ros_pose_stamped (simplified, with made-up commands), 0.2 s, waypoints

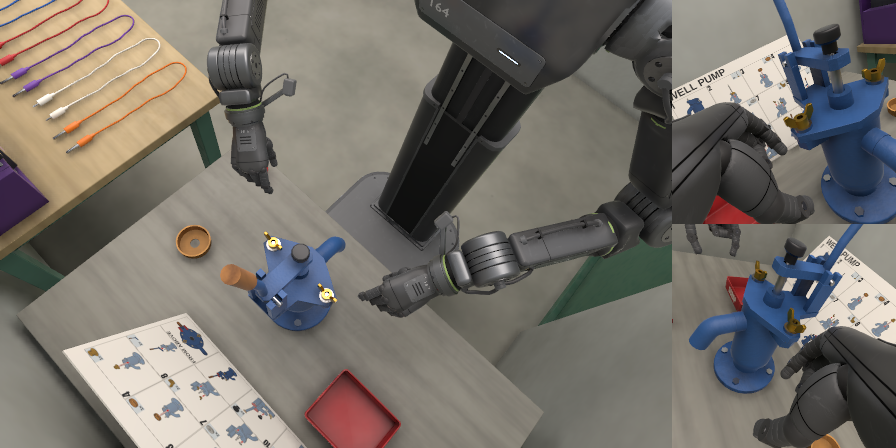R 361 -161 232, -18 22 -96, 77 63 0, 29, tips 13 11 105, 12 68 105, 5 37 62, -8 34 55, -18 33 50. L 383 115 224, 10 -40 -91, -96 20 -19, 29, tips 12 -11 104, 12 -68 105, 5 -37 62, -8 -34 56, -18 -33 50. Base. Camera 616 144 962, -34 -20 -92, -68 73 9
right_pose: {position: {x: 0.3614, y: -0.1612, z: 0.2318}, orientation: {x: -0.424, y: -0.895, z: -0.061, w: 0.128}}
right_gripper: {position: 0.0285}
right_thumb: {thumb_x: 0.0129, thumb_y: 0.0112, thumb_z: 0.1045}
right_index: {index_x: 0.0122, index_y: 0.0680, index_z: 0.1053}
right_middle: {middle_x: 0.0051, middle_y: 0.0367, middle_z: 0.0624}
right_ring: {ring_x: -0.0085, ring_y: 0.0336, ring_z: 0.0555}
right_little: {little_x: -0.0182, little_y: 0.0325, little_z: 0.0503}
left_pose: {position: {x: 0.3826, y: 0.1152, z: 0.2241}, orientation: {x: 0.604, y: -0.769, z: 0.192, w: 0.088}}
left_gripper: {position: 0.0287}
left_thumb: {thumb_x: 0.0125, thumb_y: -0.0109, thumb_z: 0.1044}
left_index: {index_x: 0.0121, index_y: -0.0678, index_z: 0.1053}
left_middle: {middle_x: 0.0051, middle_y: -0.0366, middle_z: 0.0625}
left_ring: {ring_x: -0.0084, ring_y: -0.0337, ring_z: 0.0557}
left_little: {little_x: -0.0176, little_y: -0.0330, little_z: 0.0499}
base: {forward: 0.0000, left: 0.0000, turn_left: 0.000}

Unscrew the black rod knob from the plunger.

right_pose: {position: {x: 0.3973, y: -0.0878, z: 0.3134}, orientation: {x: -0.414, y: -0.904, z: -0.043, w: 0.092}}
right_gripper: {position: 0.0288}
right_thumb: {thumb_x: 0.0128, thumb_y: 0.0114, thumb_z: 0.1045}
right_middle: {middle_x: 0.0052, middle_y: 0.0367, middle_z: 0.0625}
right_ring: {ring_x: -0.0085, ring_y: 0.0338, ring_z: 0.0545}
right_little: {little_x: -0.0180, little_y: 0.0325, little_z: 0.0503}
left_pose: {position: {x: 0.4026, y: 0.0985, z: 0.2721}, orientation: {x: 0.651, y: -0.712, z: 0.265, w: 0.005}}
left_gripper: {position: 0.0298}
left_thumb: {thumb_x: 0.0124, thumb_y: -0.0111, thumb_z: 0.1044}
left_index: {index_x: 0.0121, index_y: -0.0677, index_z: 0.1053}
left_middle: {middle_x: 0.0052, middle_y: -0.0366, middle_z: 0.0626}
left_ring: {ring_x: -0.0085, ring_y: -0.0338, ring_z: 0.0552}
left_little: {little_x: -0.0174, little_y: -0.0331, little_z: 0.0500}
base: {forward: 0.0002, left: 0.0003, turn_left: 0.000}
